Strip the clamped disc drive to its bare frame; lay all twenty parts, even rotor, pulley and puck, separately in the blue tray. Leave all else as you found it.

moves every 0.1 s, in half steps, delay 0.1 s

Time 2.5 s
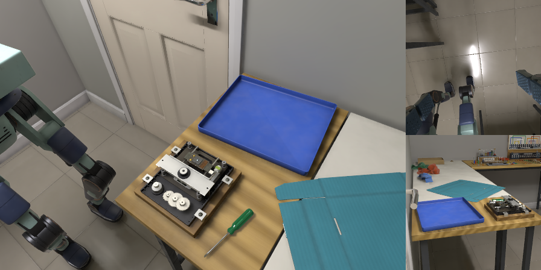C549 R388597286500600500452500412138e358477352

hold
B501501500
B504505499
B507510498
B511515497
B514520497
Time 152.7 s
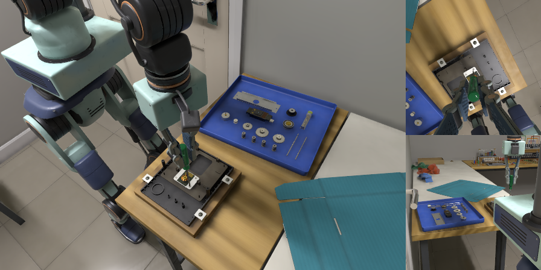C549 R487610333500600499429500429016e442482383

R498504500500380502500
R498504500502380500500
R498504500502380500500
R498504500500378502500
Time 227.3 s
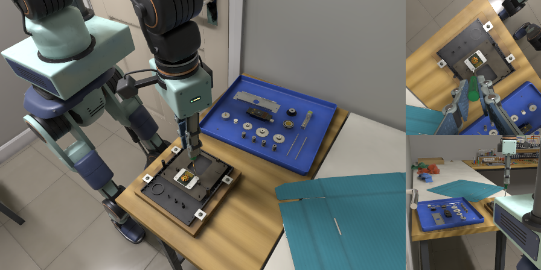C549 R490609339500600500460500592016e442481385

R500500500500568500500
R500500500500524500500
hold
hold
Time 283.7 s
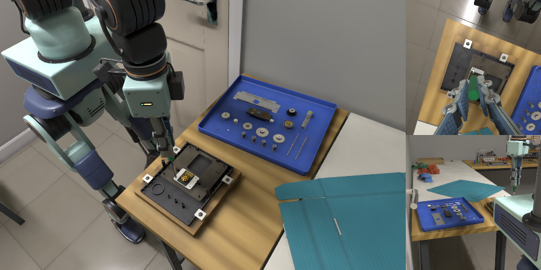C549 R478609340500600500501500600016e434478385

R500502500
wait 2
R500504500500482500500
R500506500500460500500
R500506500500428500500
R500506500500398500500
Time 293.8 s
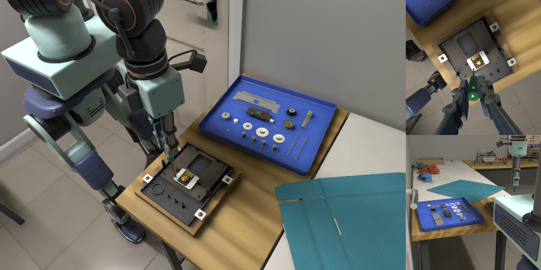C549 R478609340500600499570500429016e414484364

R498506499502378500500
R498506499502378500500
R500506498502386501500
R500498500500430500500e477526473
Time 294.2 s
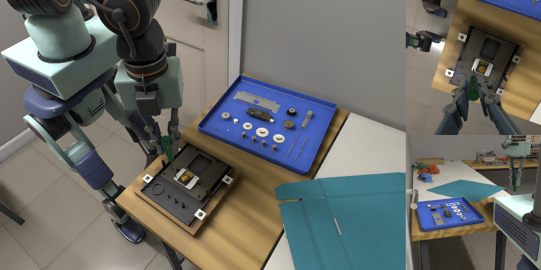C549 R478609340500600500599500511016e406490356

R500492500500482500500
R500492500502544500500
R500496500502594500500
R500498500500614500500
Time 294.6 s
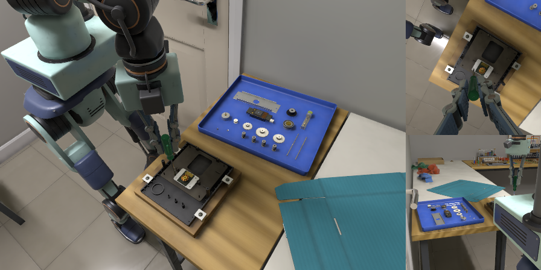C549 R478608340500600501600500507016e404492354

R500498500498620500500
R500498500498620500500
R500500500500620500500e529478534
R500500500500620500500
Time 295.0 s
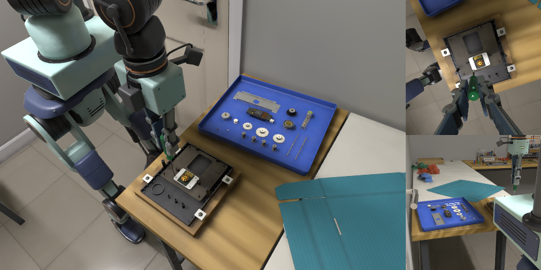C549 R478608340500600500567500426016e412485363

R502500500500618500500
R502498501500620500500
R500500500500618498500e521488526
R500500498500620498500
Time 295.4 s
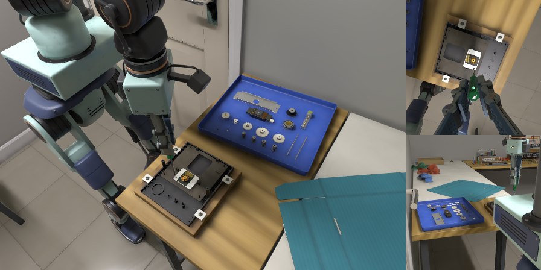C549 R478608340500600500484500401016e418481370

R500500500500618500500
R502500500500618500500
R500500500500618500500
R500498500500620500500e516496517
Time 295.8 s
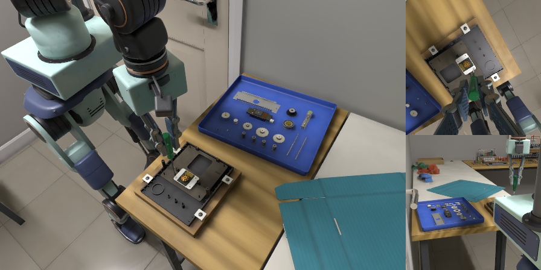C549 R478608340500600500413500450016e423479375

R500500500500620500500
R500502498500620498500
R500502498500618498500
R500500500500618500500
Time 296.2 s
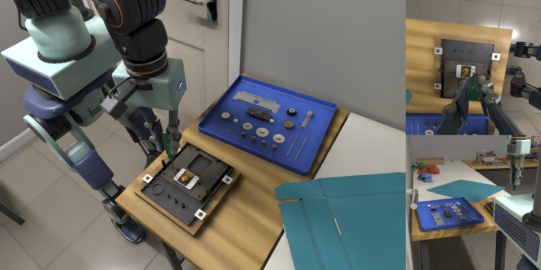C549 R478608339500600500407500537016e427478379

R500500500500618500500
R500500500500618500500
R498500500500612500500e511500510
R498500500500568500500
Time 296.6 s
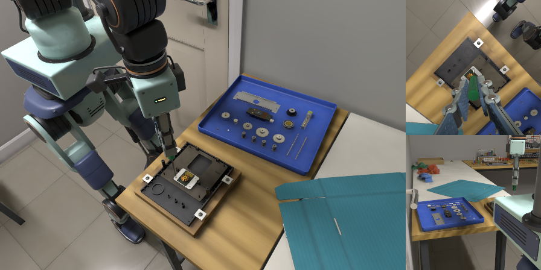C549 R478608340500600500470500595016e431478383

R498500499500524500500
R500500500500504500500
hold
hold
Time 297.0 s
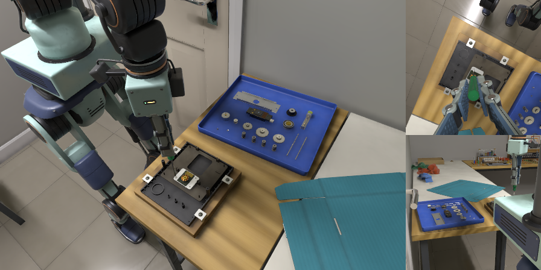C549 R478608339500600500491500600016e432478384

R500502500500512500500
R500504498500522500500
R500506500500516500500
R500506500500506500500
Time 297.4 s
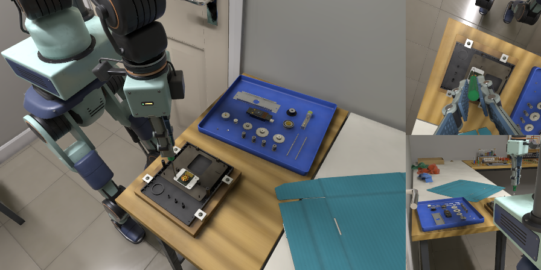C549 R478609339500600500500500600016e432478384

hold
hold
hold
hold
R500504500500482500500
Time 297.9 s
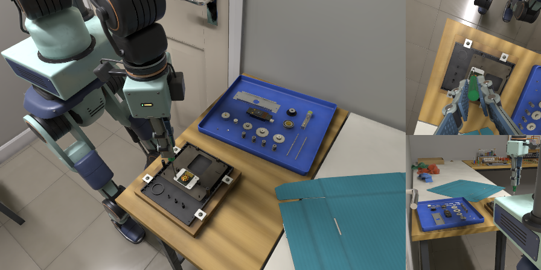C549 R478609339500600500502500600016e433478383

R500506500500460500500
R500506500500430500500
R502506500500404500500
R502506500500390500500
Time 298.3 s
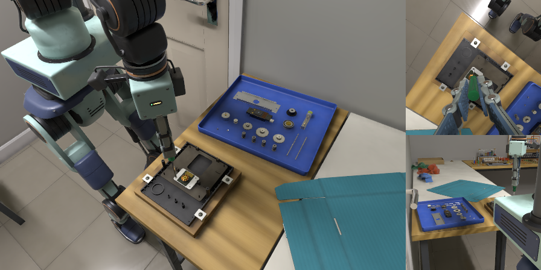C549 R478609339500600500464500593016e432478383

R502506500500388500500
R500506502500388500500e482504478
R500506502500388500500
R500506502500390500500
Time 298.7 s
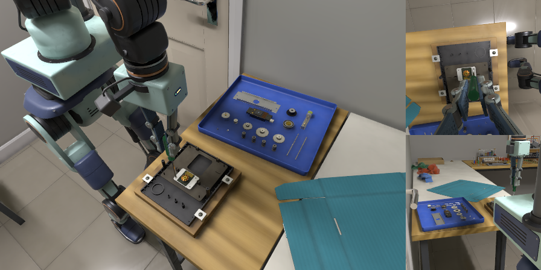C549 R478609339500600500407500536016e428479379

R500506502500390502500
R500508502500386502500e479510474
R500508500502388500500e476510471
R498508500502388500500e476510471
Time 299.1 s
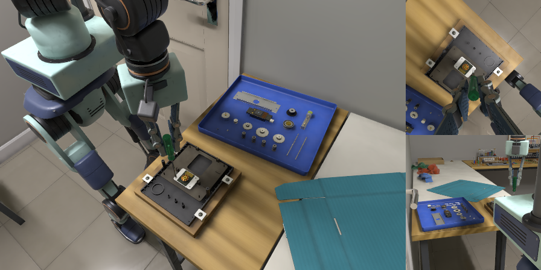C549 R479609340500600499410499457016e425480376

R500508502500388502500
R500508502500386502500
R498508500502388500500
R498508500502390500500
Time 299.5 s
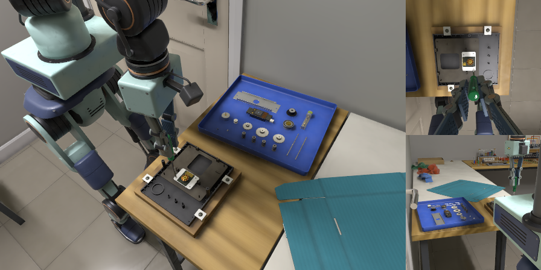C549 R479609340500600499472499404016e420481371

R498508500500388500500e471518466
R498508500500388502500e470522462
R498508500502388501500e470524460
R498508500502386501500e470526460
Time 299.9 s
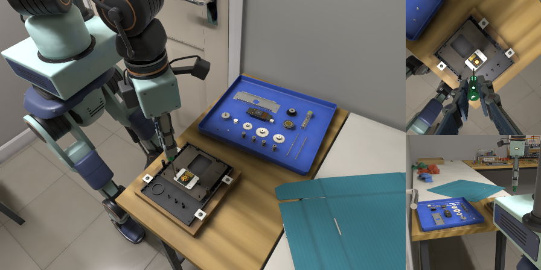C549 R478609340500600499551499414016e414484365

R498508500500388500500e468528460
R498508500500388500500
R498508499502388501500
R498508499502388501500
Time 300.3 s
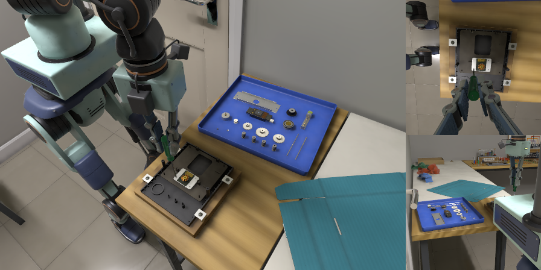C549 R478609340500600499598500480016e408489357

R498506499502396501500
R500504500500436500500
R500502500500476500500
R500500500
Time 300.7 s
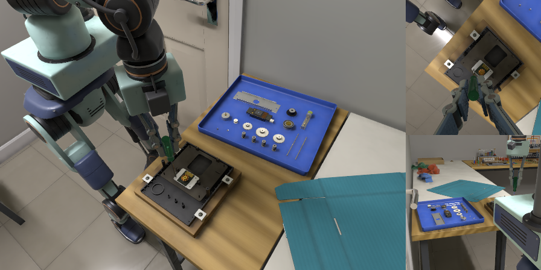C549 R478609339500600500592500538016e403495351

hold
R500498500
hold
R500496500
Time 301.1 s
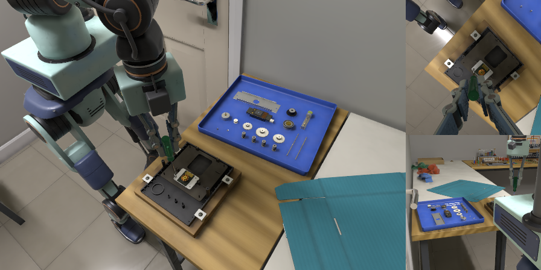C549 R478609339500600500592500539016e402495351

R500494500
R500492500
R500490500
R500486500
